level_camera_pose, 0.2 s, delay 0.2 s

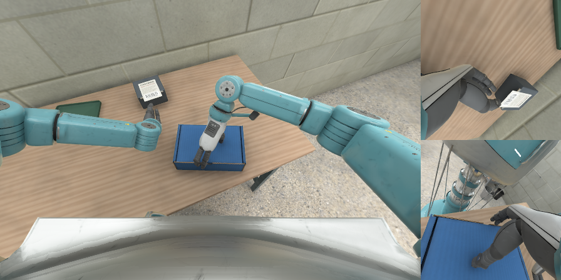R 4 508 245, 0 100 1, -59 1 -81, 96, tips 15 -9 123, 21 103 125, 4 103 125. L -229 511 435, -16 0 99, 0 -100 0, 20, tips 15 -29 124, 21 -64 125, 4 -64 125. Base. Head 0 60. Camera 595, 0 87 50, 100 0 0
R501627311500600501441501419096t500500500i500500500m500500500 L443628359484500599500400500020t500500500i500500500m500500500 B500500500 E500500

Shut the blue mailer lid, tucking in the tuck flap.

R501628311500600500441500419082t502505501i500499500m500499501 L441630363482500598500400500020t500501500 E499500
